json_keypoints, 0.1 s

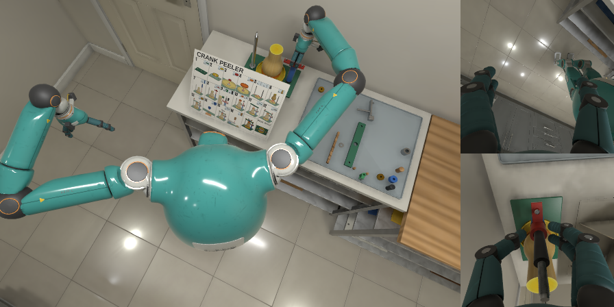R 533 -413 177, -1 3 -100, -86 52 2, 34, tips 0 -26 145, 12 25 147, -12 25 147. L 232 430 278, 0 0 -100, 0 -100 0, 126, tips 0 75 145, 12 -74 147, -12 -74 147. Base. Camera -175 -42 1131, 30 -3 -95, -10 -100 0
{"right": {"points": [534.1, -416.6, 297.2, 556.2, -427.2, 176.7, 509.7, -399.2, 177.9], "thumb": [0.0, -26.2, 145.4], "index": [11.5, 25.0, 146.6], "middle": [-11.5, 25.5, 146.8]}, "left": {"points": [232.0, 430.2, 397.7, 231.8, 357.1, 277.7, 231.8, 503.2, 277.6], "thumb": [0.0, 75.1, 145.4], "index": [11.5, -74.0, 146.6], "middle": [-11.5, -74.0, 146.6]}, "base": [0.0, 0.0, 0.000]}

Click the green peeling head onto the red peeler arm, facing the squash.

{"right": {"points": [534.2, -416.5, 297.5, 558.2, -428.2, 176.8, 507.8, -397.9, 178.2], "thumb": [0.0, -28.2, 145.3], "index": [11.5, 27.0, 146.6], "middle": [-11.5, 27.5, 146.8]}, "left": {"points": [232.0, 430.3, 397.6, 231.8, 357.1, 277.7, 231.8, 503.2, 277.6]}, "base": [0.0, 0.1, 0.000]}
